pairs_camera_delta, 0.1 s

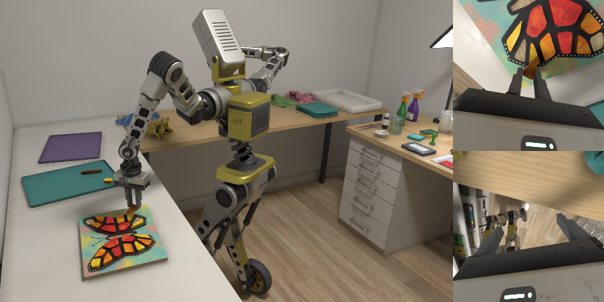R -16 -329 2021, -1 92 39, 60 -31 74, 110. L -320 184 1316, -2 92 40, -96 -13 25, 23. Base. Camera 750, 1 -92 -39

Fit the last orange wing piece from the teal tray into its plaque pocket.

R: position x=+0 y=+0 z=+0 | L: position x=+16 y=+15 z=-18 rotation rx=-0.4 ry=-6.8 rz=-2.9 grip=-5 | base forward=+0 left=+0 turn_left=+0.0
